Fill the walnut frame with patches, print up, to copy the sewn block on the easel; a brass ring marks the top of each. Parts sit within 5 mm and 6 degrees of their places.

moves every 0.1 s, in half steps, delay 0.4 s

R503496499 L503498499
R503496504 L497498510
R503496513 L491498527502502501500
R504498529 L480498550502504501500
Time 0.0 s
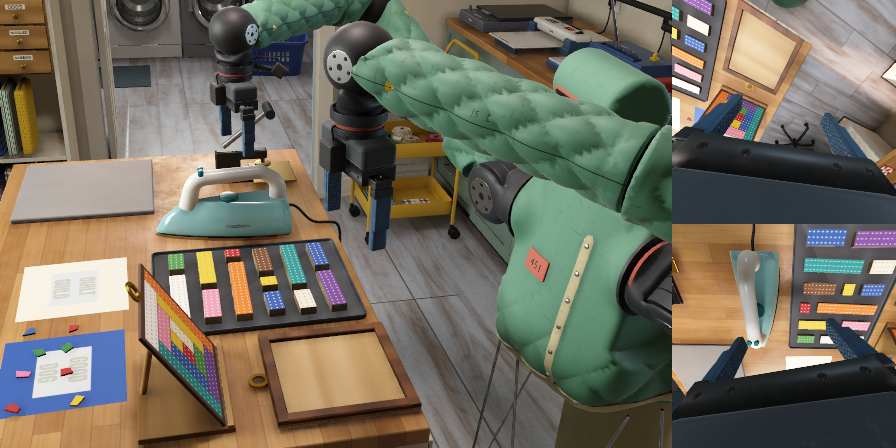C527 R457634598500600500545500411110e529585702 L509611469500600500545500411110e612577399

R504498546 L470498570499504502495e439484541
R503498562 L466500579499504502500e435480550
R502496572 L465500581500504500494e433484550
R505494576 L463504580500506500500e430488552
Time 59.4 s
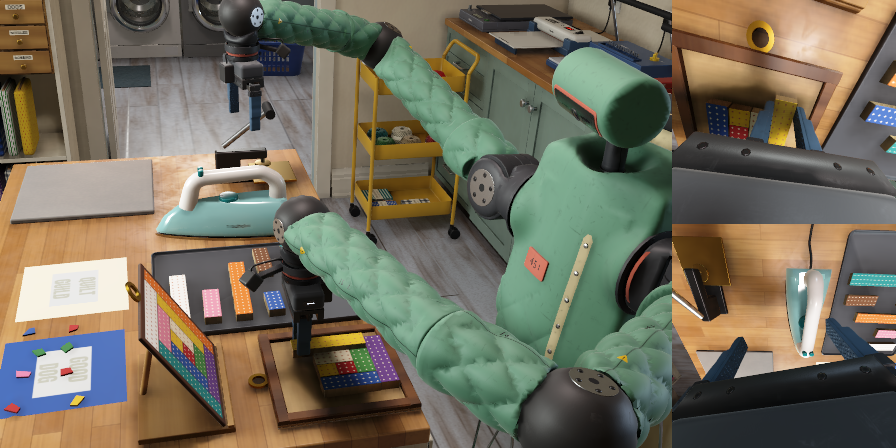C527 R457633631500600500545500411110e536614723 L492682501500600500479500598029e566629399

hold
hold
hold
hold
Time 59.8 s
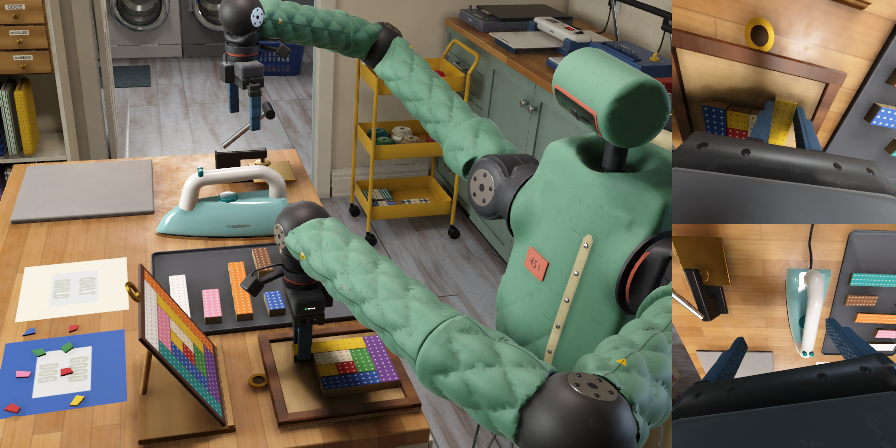C527 R457634631500600500545500411110e536614723 L492684501500600500479500598032e566630399

L503486499
L502474501500498500500
L496466513500486500500e484482519
L488468530500472500500e474474530
L479476548500464500500e458478544
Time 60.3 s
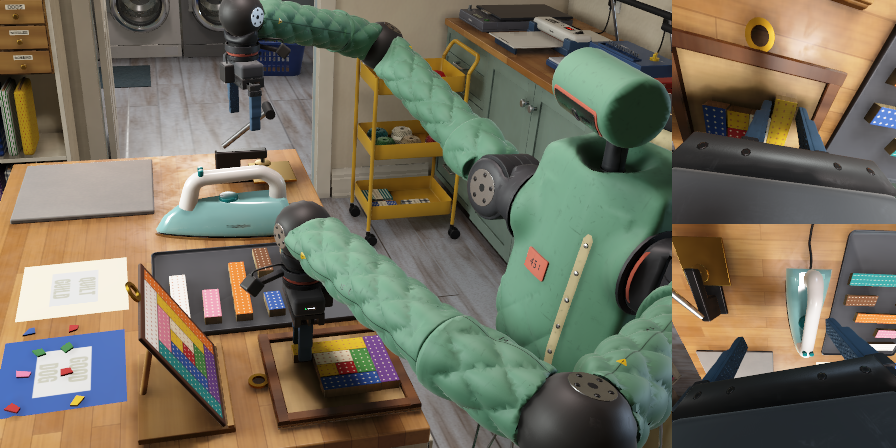C527 R457633631500600500545500411110e536614723 L492683501500600500479500598036e566630399

L473488560500462500500e450484551
L470496565500462500500
L471496564502462501503
L470496565502462501500
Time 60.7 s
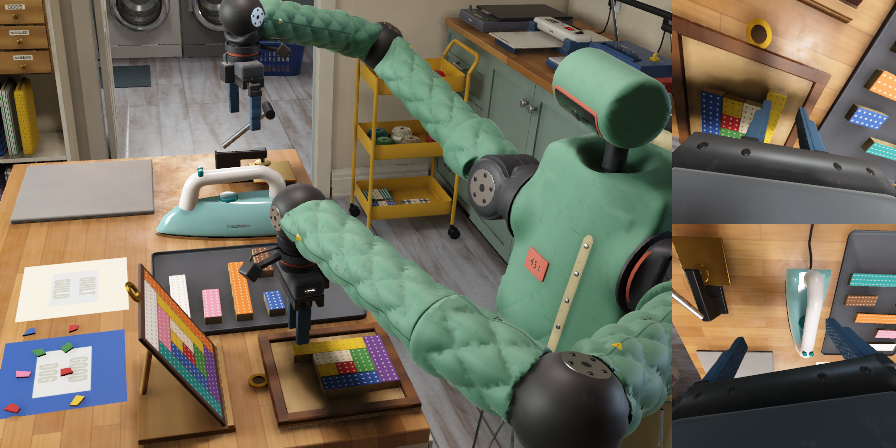C527 R458633631500600500545500411110e536614723 L490678505500600500466500594036e564626402

L469496567499460502500e448488566
L470498565499462502500e451484567
L469496567500462500500e453488568
L470498565502462501500e456496567
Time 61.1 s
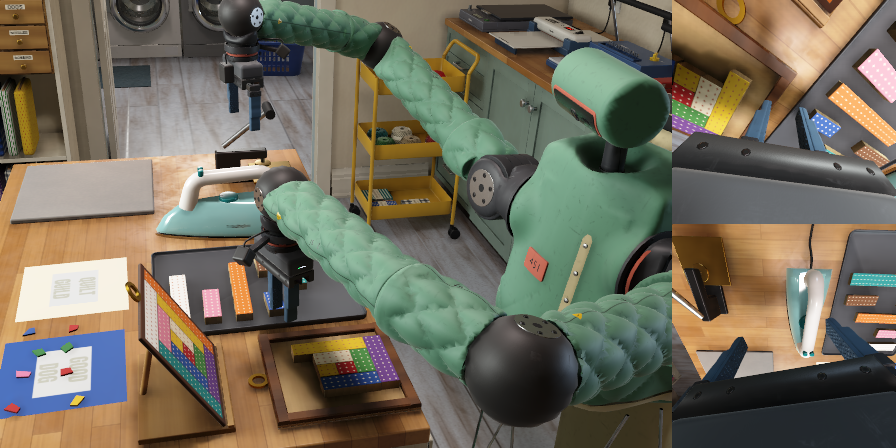C527 R457634631500600500545500411110e536614723 L483677519500600500440500580039e554622413

L470496565502462501500e457496570
L471496564500462500503e459496569
L471496564499462502500e460496572
L470498565501462503500e461498574
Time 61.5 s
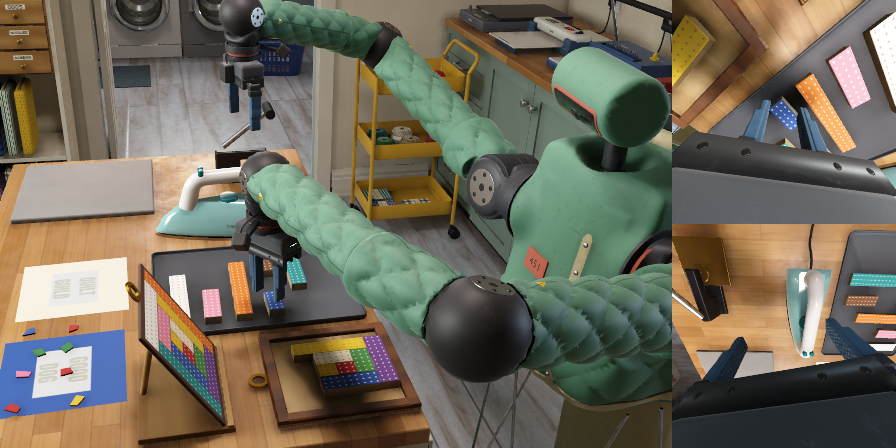C527 R457634631500600500545500411110e536614723 L475677534500600500420501560039e545618426

L470498565502462501500e464500574
L470498565500462500500e464502578
L471500564500462500500e466504577
L476502553501462503500e474502567
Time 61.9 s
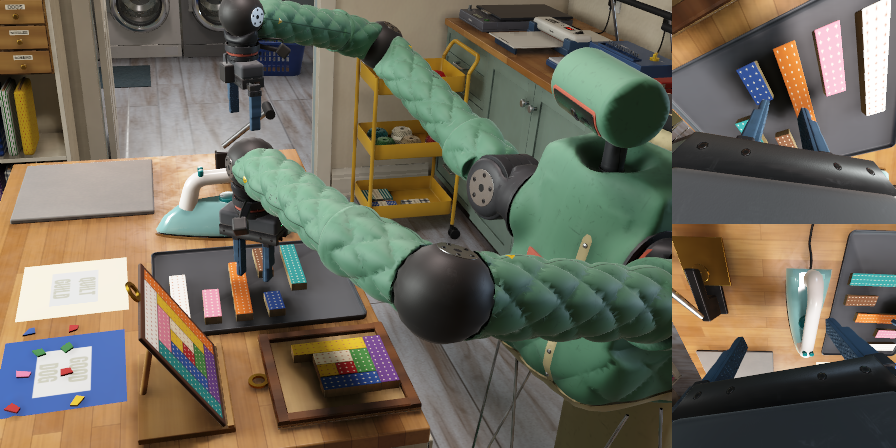C527 R457633631500600500545500411110e536614723 L468677548500600499406500534042e537616440

L481504539501464503500e480502555
L489506528502468501500
L494508517500472500500
L499508506500482500500
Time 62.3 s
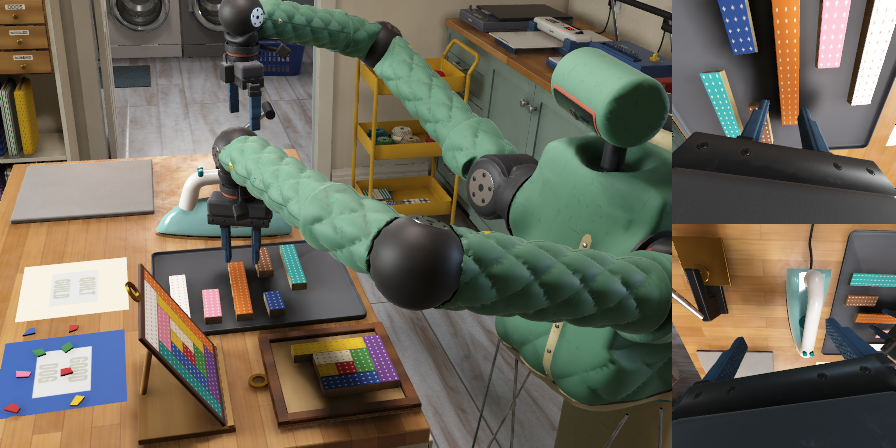C527 R457634631500600500545500411110e536614723 L461678562501600500400501506042e531614455

L501504503500490500500
hold
hold
hold
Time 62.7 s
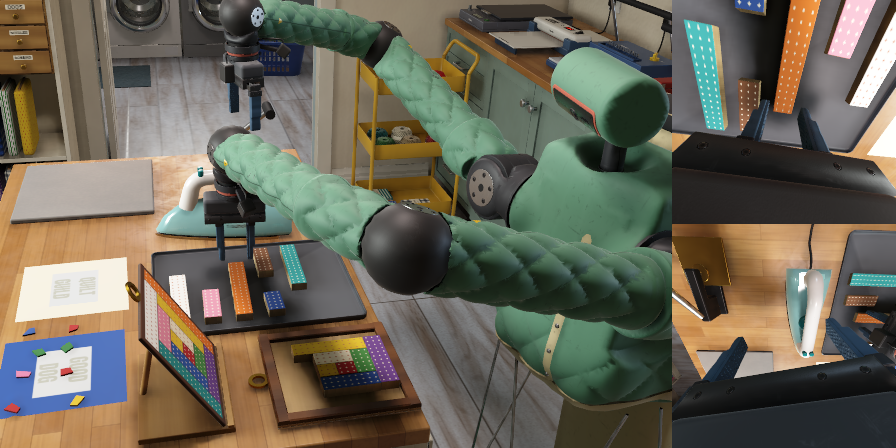C527 R457633631500600500545500411110e536613723 L458680568500600500401500483042e529613462

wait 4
L504508497501500503500
L504520497
L503520499
L502512501
